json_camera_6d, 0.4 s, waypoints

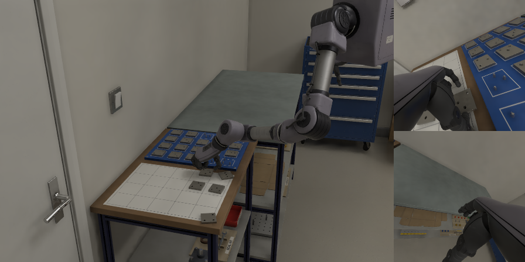R 696 -259 2104, 2 92 40, -68 -28 68, 96, tips 15 -12 123, 26 105 124, 5 106 125, -16 106 122, -40 102 103. L 38 154 1623, 6 84 53, 99 1 -13, 38, tips 15 -10 115, 24 -82 116, 5 -44 74, -11 -40 66, -27 -38 59. Base. Camera 809, -2 -92 -40
{"right": {"position": [0.696, -0.259, 2.104], "rotation": [-0.737, 0.283, -0.613, -0.675, -0.280, 0.683], "gripper": 0.096, "thumb": [0.015, -0.012, 0.123], "index": [0.026, 0.105, 0.124], "middle": [0.005, 0.106, 0.125], "ring": [-0.016, 0.106, 0.122], "little": [-0.040, 0.102, 0.103]}, "left": {"position": [0.038, 0.154, 1.623], "rotation": [0.116, -0.536, 0.836, 0.991, 0.008, -0.132], "gripper": 0.038, "thumb": [0.015, -0.010, 0.115], "index": [0.024, -0.082, 0.116], "middle": [0.005, -0.044, 0.074], "ring": [-0.011, -0.040, 0.066], "little": [-0.027, -0.038, 0.059]}, "base": [0.000, 0.000, 0.000]}

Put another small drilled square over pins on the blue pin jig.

{"right": {"position": [0.696, -0.259, 2.104], "rotation": [-0.737, 0.283, -0.613, -0.675, -0.280, 0.683], "gripper": 0.096, "thumb": [0.015, -0.012, 0.123], "index": [0.026, 0.105, 0.124], "middle": [0.005, 0.106, 0.125], "ring": [-0.016, 0.106, 0.122], "little": [-0.040, 0.102, 0.103]}, "left": {"position": [0.038, 0.170, 1.631], "rotation": [0.116, -0.535, 0.837, 0.991, 0.008, -0.132], "gripper": 0.037, "thumb": [0.015, -0.010, 0.115], "index": [0.024, -0.083, 0.116], "middle": [0.005, -0.044, 0.074], "ring": [-0.012, -0.040, 0.065], "little": [-0.027, -0.038, 0.059]}, "base": [0.000, 0.000, 0.000]}
